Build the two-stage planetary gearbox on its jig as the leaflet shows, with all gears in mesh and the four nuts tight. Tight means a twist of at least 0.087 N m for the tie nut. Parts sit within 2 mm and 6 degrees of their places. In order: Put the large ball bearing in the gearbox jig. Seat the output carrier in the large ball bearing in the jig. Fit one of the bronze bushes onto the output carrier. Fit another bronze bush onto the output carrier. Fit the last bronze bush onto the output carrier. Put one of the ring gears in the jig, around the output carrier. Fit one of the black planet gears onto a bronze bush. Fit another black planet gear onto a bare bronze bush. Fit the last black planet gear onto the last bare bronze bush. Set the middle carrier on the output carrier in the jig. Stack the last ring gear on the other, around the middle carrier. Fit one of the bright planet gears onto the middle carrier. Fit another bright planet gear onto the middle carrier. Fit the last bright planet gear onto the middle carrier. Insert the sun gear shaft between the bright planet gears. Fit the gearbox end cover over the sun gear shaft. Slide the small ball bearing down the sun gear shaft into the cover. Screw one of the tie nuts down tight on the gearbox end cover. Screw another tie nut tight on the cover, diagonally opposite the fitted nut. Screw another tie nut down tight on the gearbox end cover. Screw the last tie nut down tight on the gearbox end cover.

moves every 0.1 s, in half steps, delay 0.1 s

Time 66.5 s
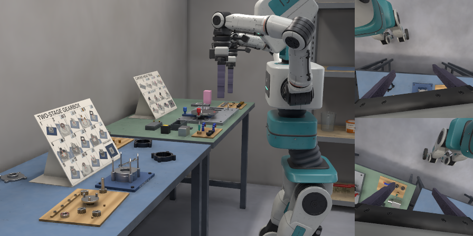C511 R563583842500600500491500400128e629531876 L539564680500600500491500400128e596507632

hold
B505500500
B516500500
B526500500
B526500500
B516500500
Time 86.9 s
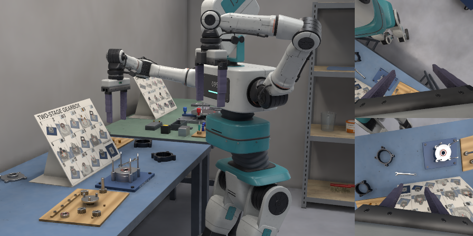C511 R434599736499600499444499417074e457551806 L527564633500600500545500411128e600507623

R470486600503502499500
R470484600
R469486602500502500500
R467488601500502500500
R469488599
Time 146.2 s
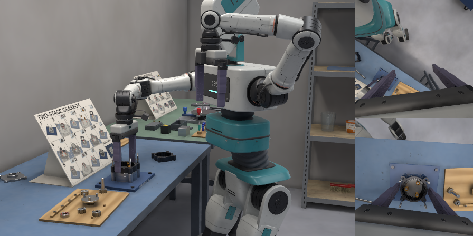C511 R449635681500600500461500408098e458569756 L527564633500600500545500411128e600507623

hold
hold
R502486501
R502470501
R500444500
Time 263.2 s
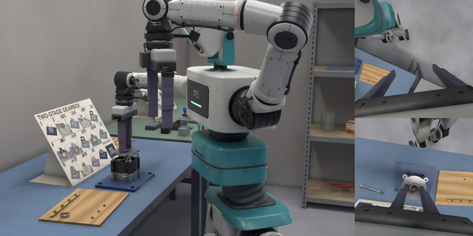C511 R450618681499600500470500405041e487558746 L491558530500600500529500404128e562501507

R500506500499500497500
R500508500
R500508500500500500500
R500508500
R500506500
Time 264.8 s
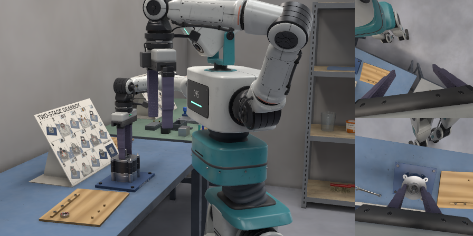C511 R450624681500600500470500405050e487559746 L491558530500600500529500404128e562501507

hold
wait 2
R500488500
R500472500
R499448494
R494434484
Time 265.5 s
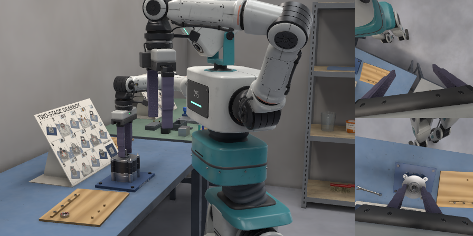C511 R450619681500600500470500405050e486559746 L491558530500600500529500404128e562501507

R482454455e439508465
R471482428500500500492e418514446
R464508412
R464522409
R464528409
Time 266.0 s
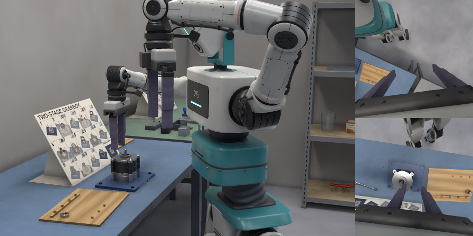C511 R443613665500600500470500405042e466563731 L491558530500600500529500404128e562501507

R464530409
R464530409
R462530408
R462530408
R462530408
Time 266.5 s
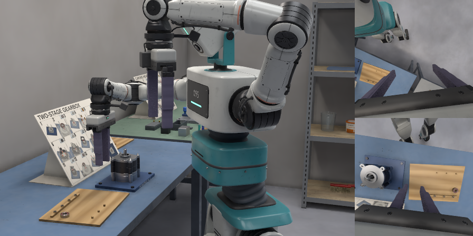C511 R433620642501600500470501405042e453568713 L491558530500600500529500404128e562501507

R462530408
R463530411
R463528411
R462530408
R462530408
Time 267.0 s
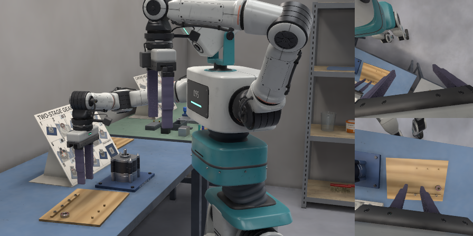C511 R422629615501600501470501405042e445572682 L491558530500600500529500404128e562501507

R461530410
R463528418
R470530433
R481530459
R491528485
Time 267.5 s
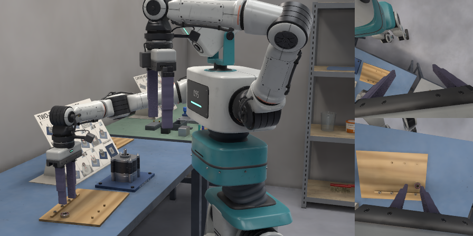C511 R414637593501600501470501405042e446572660 L491558529500600500529500404128e562501507

R495518497
R497506501
hold
hold
R499506502
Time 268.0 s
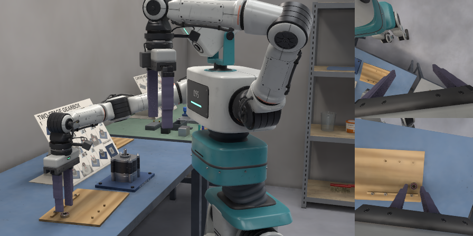C511 R413640593500600500470500405042e446573660 L491558530500600500529500404128e562501507

R500514500
R500520500
R500520500
R500518500
R500512500
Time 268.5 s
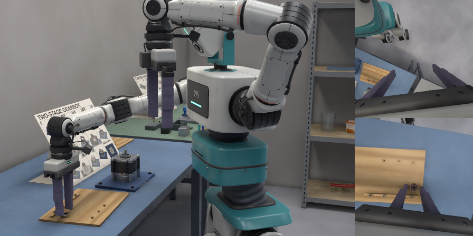C511 R413644593500600500470500405042e447575660 L491558530500600500529500404128e562501507

hold
hold
R500500500500502500460
R500500500500502500460
R500500500500500500460
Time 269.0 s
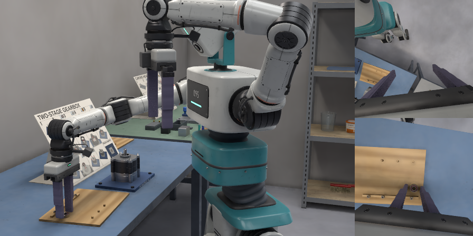C511 R413645593500600500469500405042e447576660 L491558530500600500529500404128e562501507

hold
R500500500500500500470
hold
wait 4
R500490500
R499478502
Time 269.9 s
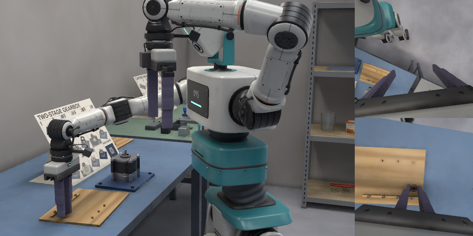C511 R413644593500600500469500405026e447575660 L491558530500600500529500404128e562501507

R499460504
R505450511
R517450540501500498500
R528458571
R535466590
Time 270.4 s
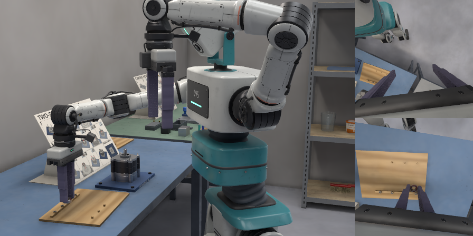C511 R415633599499600500469500405026e445571665 L491558529500600500529500404128e562501507

R540472593
R540474593
R538474592
R537474593
R537472593
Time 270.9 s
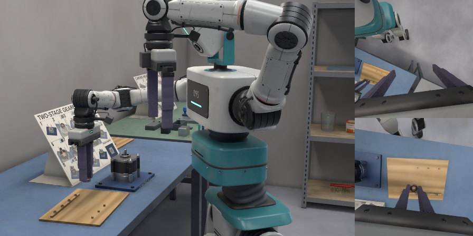C511 R427624626499600499469499405026e447570698 L491558530500600500529500404128e562501507

R538472592
R538472592
R538472592
R538474595
R538474595
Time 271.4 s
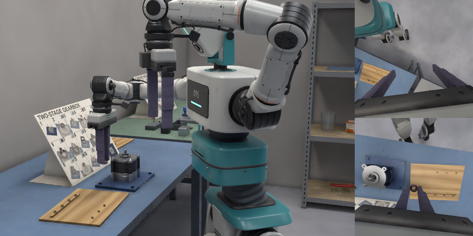C511 R436617649499600500469499405026e455567717 L491558530500600500529500404128e562501507

R538472592
R538472592
R536474591
R533482584
R528494571
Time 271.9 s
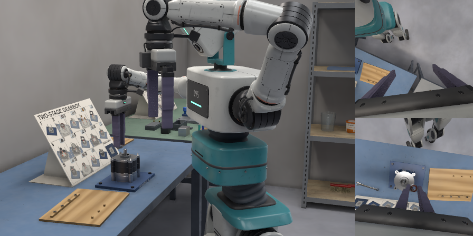C511 R446610674500600500469500405026e475560739 L491558530500600500529500404128e562501507

R518510543
R507520514
R499516502
hold
R500500500
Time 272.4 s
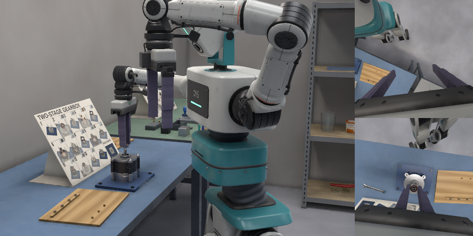C511 R450612681501600500469500405026e486558746 L491558530500600500529500404128e562501507

hold
hold
R498504499
R498506499
R500508500
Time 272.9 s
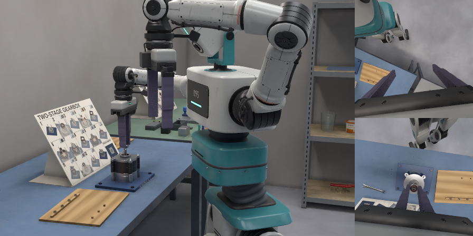C511 R449613681500600500469500405026e486558746 L491558530500600500529500404128e562501507

R500508500
R500508500
R500508500
hold
hold
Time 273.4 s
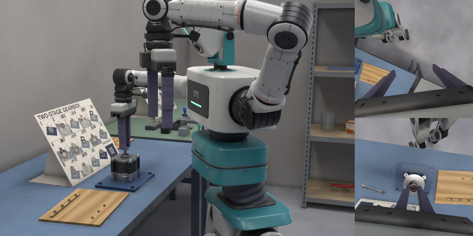C511 R449615681500600500469500405026e486558746 L491558530500600500529500404128e562501507

hold
R500510500
R500518500499500502500
R500518500487500506500
R501514498477500506500
R501510498482500505500
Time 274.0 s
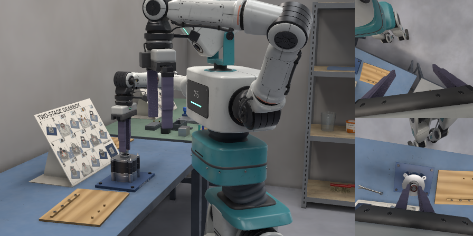C511 R449619681498600494469493405026e494556749 L491558529500600500529500404128e562501507

R498510499
hold
R499510502
R501510503500500500500
R503508502503500499500
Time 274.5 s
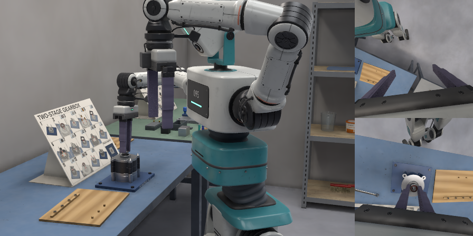C511 R449620681496599489469488406027e496555750 L491558529500600500529500404128e562501507

R501502503508500498500
R498500503512500496500
R498500503512500496500
R501500503508500498500
R501500503508500498500
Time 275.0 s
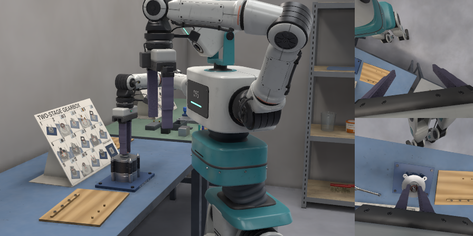C511 R450620681499600496469496405027e491557748 L491558529500600500529500404128e562501507

R499502502
hold
R498502499
hold
hold
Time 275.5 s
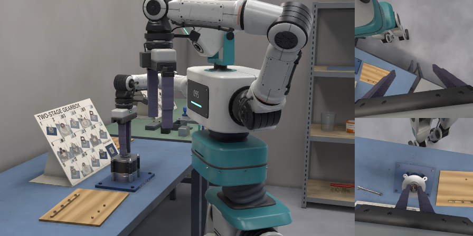C511 R450621681500600499469499405027e488558746 L491558530500600500529500404128e562501507

hold
hold
R500502500
R500504500500500500510
R500504500501500498508
hold
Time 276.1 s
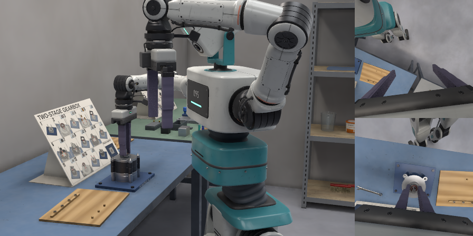C511 R449621681500600500469500405027e487559746 L491558530500600500529500404128e562501507

hold
hold
hold
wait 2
R500488500
R501472498
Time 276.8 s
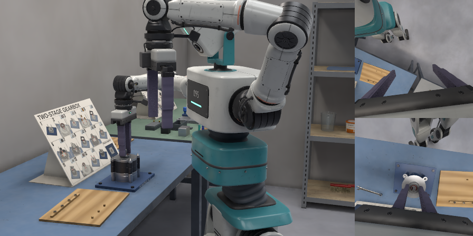C511 R450621681501600500469500405035e487559746 L491558530500600500529500404128e562501507

R497448493
R490436486
R470462461500498500500
R451502437500496500490
R443530427500496500500e419524435
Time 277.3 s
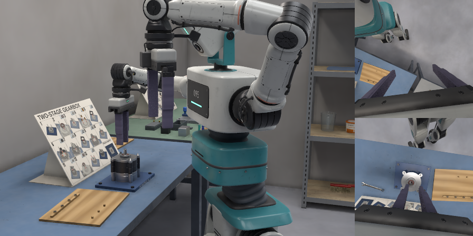C511 R446610677500600500470500405035e480560742 L491558530500600500529500404128e562501507

R444542425502496501500
R444544425501496503500
R444546425499496502500
R443548427499496502500
R443548427499496502500
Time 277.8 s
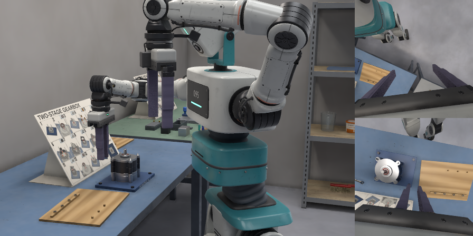C511 R429621655501600500474501403025e458569720 L491558530500600500529500404128e562501507

R444548425499494502500
R446548426
R448546433499496502500
R455544444
R471538467
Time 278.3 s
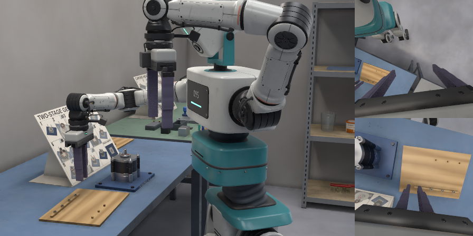C511 R414634636501600501478501402025e449574700 L491558529500600500529500404128e562501507

R490532489
R498518499
hold
hold
R500506500
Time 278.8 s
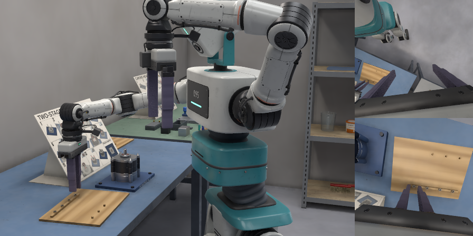C511 R412639633500600500478500402025e449576698 L491558530500600500529500404128e562501507

R500514500
R500520500
R500520500
R500518500
R500512500
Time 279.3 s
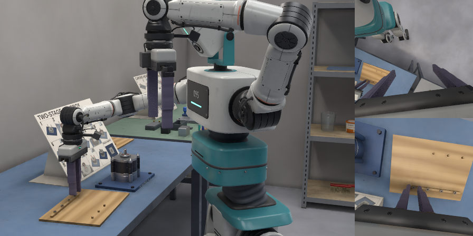C511 R412643633500600500478500402025e449577698 L491558530500600500529500404128e562501507

R500506500
hold
hold
R500500500500500500475
hold
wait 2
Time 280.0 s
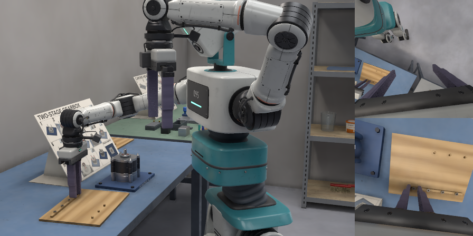C511 R412645633500600500478500402025e449578698 L491558530500600500529500404128e562501507

hold
hold
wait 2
R500490500
R500478500
R501462503
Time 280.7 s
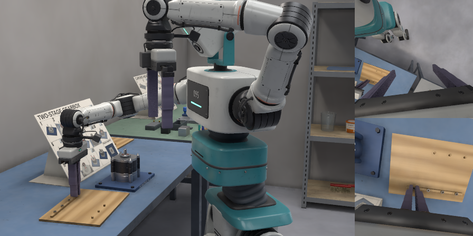C511 R412644633500600500478500402009e449578698 L491558530500600500529500404128e562501507

R505450511
R519448536500492500500
R532454564500486500500
R540460581500484500500
R543464583501482498500
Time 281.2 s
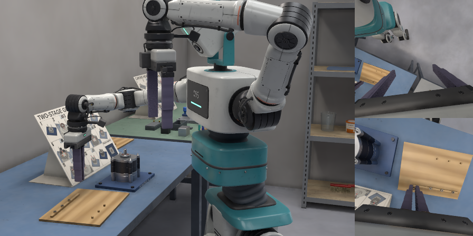C511 R416632640499600500483500401009e451573707 L491558529500600500529500404128e562501507

R543466583501482498500
R544466586501482498500
R544466586502482497500
R545466585502482497500
R545464585501482498500
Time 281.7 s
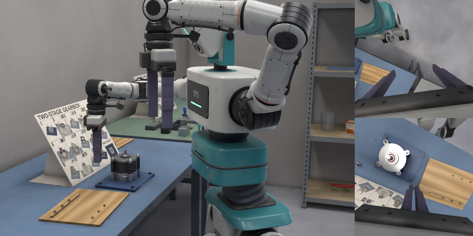C511 R428622663499600500500500400009e464566729 L491558530500600500529500404128e562501507

R544464586501482498500
R544466586501482498500
R542472582501484498500
R534500565501488498500
R524530544501490498500
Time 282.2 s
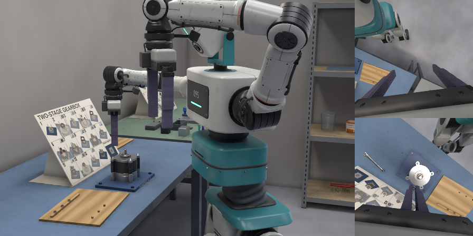C511 R440612687499600500517500401009e486558746 L491558530500600500529500404128e562501507

R511538524
R503530507500492500500
R500516500500466500500
R500504500500442500500
R500500500500456500500
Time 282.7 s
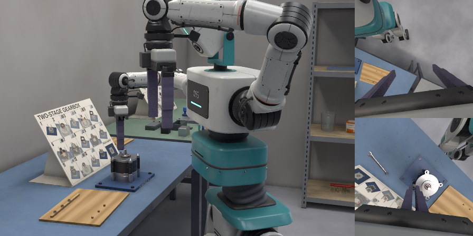C511 R444619692500600500532500405009e493556749 L491558530500600500529500404128e562501507

hold
hold
hold
R500504500
R500508500
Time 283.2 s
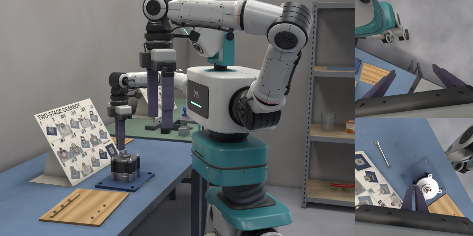C511 R444620693500600500550500413009e493556749 L491558530500600500529500404128e562501507

R499510502
R500508500
R500508500
R500508500
R500506500
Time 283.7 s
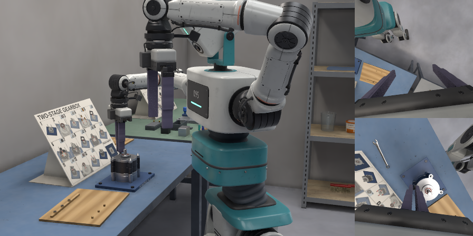C511 R444622693500600500550500413009e493556749 L491558530500600500529500404128e562501507

R499506502
hold
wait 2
R499504502500544500500
R499504502500590500500
R499504502500606500500
